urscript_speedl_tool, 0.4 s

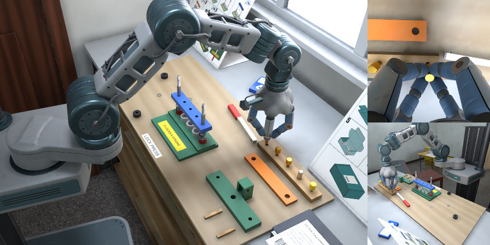R 227 749 813, 0 100 0, 28 0 96, 11, tips 0 -13 157, 15 0 157, 0 16 157, -15 0 157. Base. Camera 826, -1 66 75, 100 2 0

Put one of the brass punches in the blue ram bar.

speedl(in_tool([0.172, 0.027, -0.117, 0.00, -0.01, 0.02]), a=5)
rq_move(255)
set_thumb([0.000, -0.007, 0.006])
set_index([0.007, 0.000, 0.005])
set_middle([0.000, 0.006, 0.003])
set_ring([-0.007, 0.000, 0.002])
set_base([0.000, 0.000, 0.000])
